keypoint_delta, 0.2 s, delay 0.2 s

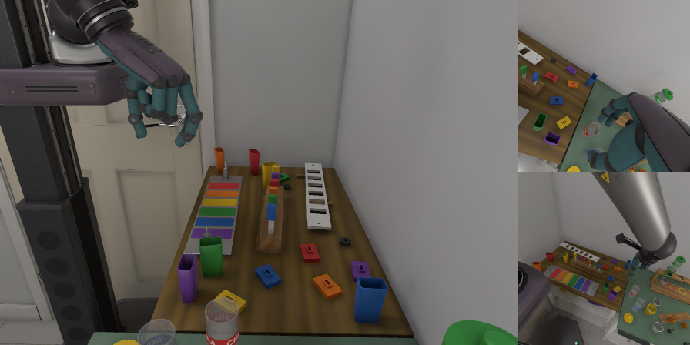R -137 145 449, -9 100 1, 98 10 -15, 45, tips 15 16 125, 24 75 126, 6 77 125, -10 40 66, -21 39 60. Camera 493, 0 42 91, 100 -1 0

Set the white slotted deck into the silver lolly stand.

R575502608504497513472499496t501511498i499493498m500493498r500500498l500500498
